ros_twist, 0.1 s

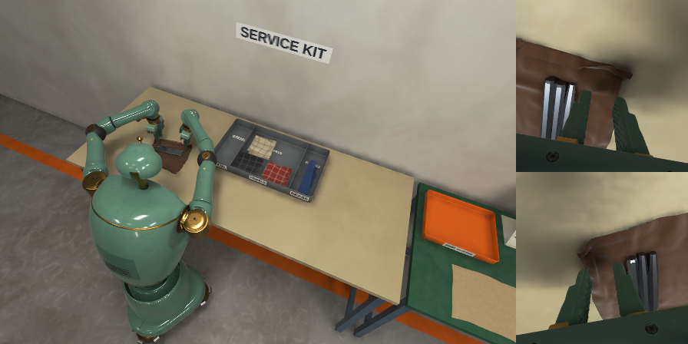R 629 101 48, -4 21 -98, -99 -13 1, 26. L 607 269 45, 0 -3 -100, 99 13 -1, 26. Base. Camera -350 -621 1287, 60 17 -78, 36 -93 7

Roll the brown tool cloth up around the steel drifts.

right_twist: {linear: {x: 0.008, y: 0.012, z: -0.010}, angular: {x: 0.00, y: 0.00, z: 0.00}}
right_gripper: {position: 0.026}
left_twist: {linear: {x: 0.016, y: 0.012, z: -0.012}, angular: {x: 0.00, y: 0.00, z: 0.00}}
left_gripper: {position: 0.026}
cmd_vel: {linear: {x: 0.000, y: 0.000}, angular: {z: 0.00}}
